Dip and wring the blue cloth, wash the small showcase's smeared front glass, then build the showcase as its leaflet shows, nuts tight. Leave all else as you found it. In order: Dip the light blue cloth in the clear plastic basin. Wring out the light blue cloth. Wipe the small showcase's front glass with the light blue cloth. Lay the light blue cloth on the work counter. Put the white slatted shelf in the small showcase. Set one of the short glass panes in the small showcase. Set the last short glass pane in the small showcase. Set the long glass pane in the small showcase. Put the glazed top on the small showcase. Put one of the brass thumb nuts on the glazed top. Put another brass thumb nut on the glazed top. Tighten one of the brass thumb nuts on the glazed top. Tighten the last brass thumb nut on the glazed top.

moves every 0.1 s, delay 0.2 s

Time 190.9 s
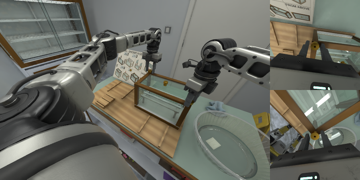C538 R559576322500600500578500563038e579526253 L524576394500600500583500444039e470525347 E547539

R500500500500445501500 L500500500500445500500e500496499
R500500500500445501500 L500500500500445500500
R500500500500445500500 L500499500501444500500
R500500500500445500500 L500500500500444500500
R500500500500445500500 L500500500500445500500
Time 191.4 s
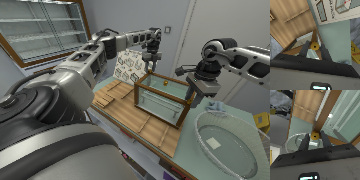C538 R559576322500600500486500599038e580527253 L524576394500600500591500542039e470524347 E547539

R500500500500445500500 L500500500500445500500
R500500500500444500500 L500500499500445500500
R500500500500444500500 L500500500500445500500
R500500500500449500500 L500500500500449500500
R500500500500468500500 L500500500500467500500
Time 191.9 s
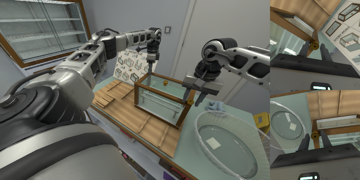C538 R559576322500600500408500539038e579527253 L524576394500600500511500599039e470524347 E547539

R500500500500488500500 L500500500
hold
R500500500500500500462 L500500500500500500462
hold
hold
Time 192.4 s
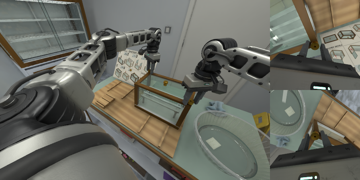C538 R559576322500600500400500490038e579527253 L524576394500600500462500593039e470524346 E547539

hold
L500500500
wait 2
R500500500500523500500 L500500500500523500500
R500500500500546500500 L500500500500546500500e500498500
R500500500500555500500 L500500500500555500500
R500500500500555500500 L500500500500555500500
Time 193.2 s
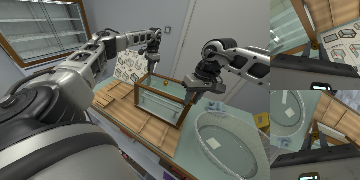C538 R559576322500600500400500503025e579527253 L524576394500600500474500597026e470524347 E547539

R500500500500555500500 L500500500500555500500
R500500500500555500500 L500500500500555500500
R500500500500556500500 L500500501500556500500
R500500500500556500500 L500500501500556500500
R500500500499555500500 L500500501500555500500
